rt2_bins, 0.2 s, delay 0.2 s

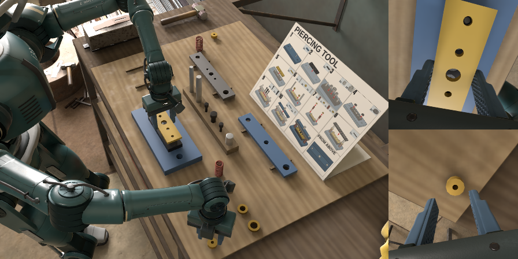R 613 -290 71, 0 0 -100, 97 -26 0, 42. L 452 86 90, 0 1 -100, -86 -51 0, 50. Base. Camera 605 -768 1065, -4 65 -76, 100 6 -1

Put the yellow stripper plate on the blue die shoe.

0 128 128 128 128 128 128 158 128 128 128 128 128 128 163 128 128 128
